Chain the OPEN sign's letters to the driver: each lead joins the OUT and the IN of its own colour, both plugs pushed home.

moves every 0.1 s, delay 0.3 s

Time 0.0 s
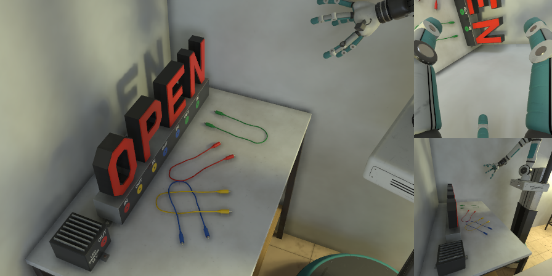C544 R589668540422555532514466593158t500410647i585472647m553573647r447573647l415472647e647569442

hold
R500503501t500504500i496501500m498497500r502497500l504501500
R500507502t500507500i493502500m496494500r504494500l507502500
R501507502t500510500i491503500m494492500r506492500l509503500
R501503501t500510500i491503500m494492500r506492500l509503500
Rt500508500i490503500m494492500r506492500l510503500
Rt500506500i490503500m494492500r506492500l510503500
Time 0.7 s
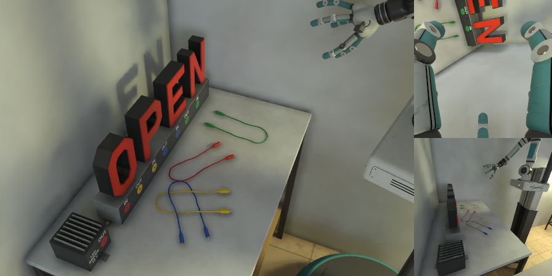C544 R589670540422555532514466593153t500416647i580474647m549568647r451568647l420474647e647568444

Rt500505500i490504500m494491500r506491500l510504500
Rt500506500i490504500m494491500r506491500l510504500
Rt500507500i490504500m494491500r506491500l510504500
Rt500507500i490503500m493491500r507491500l510503500
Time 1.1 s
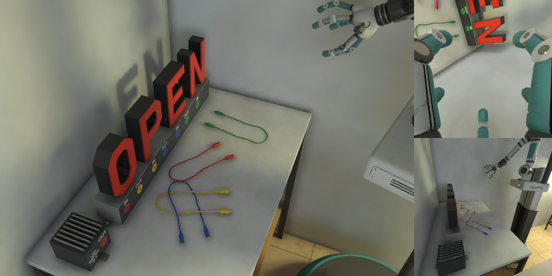C544 R589670540422555532514466593129t500426647i568478647m542558647r458558647l432478647e647568445

Rt500508500i489503500m493491500r507491500l511503500
Rt500508500i489503500m493491500r507491500l511503500 B504501500
Rt500509500i489504500m493491500r507491500l511504500 B515504500
Rt500509500i489504500m493491500r507491500l511504500 B527508500
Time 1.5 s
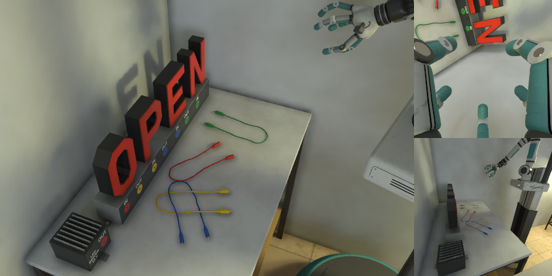C544 R589670540422555532514466593106t500435647i556482647m534547647r466547647l444482647e647568445

Rt500509500i489504500m493490500r507490500l511504500 B534510499
Rt500510500i489504500m493490500r507490500l511504500 B533509499
Rt500510500i489503500m493490500r507490500l511503500 B525507500
Rt500511499i488503499m493490499r507490499l512503499 B511503500
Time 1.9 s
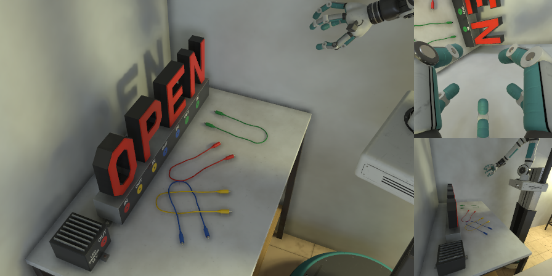C544 R583670543422554532514466593081t500446647i543486647m526537647r474537647l457486647e641568447

Rt500511499i488504499m493490499r507490499l512504499
Rt500511500i494502500m496495500r504495500l506502500
Rt500511500i495502500m497496500r503496500l505502500
Rt500511500i496501500m498497500r502497500l504501500
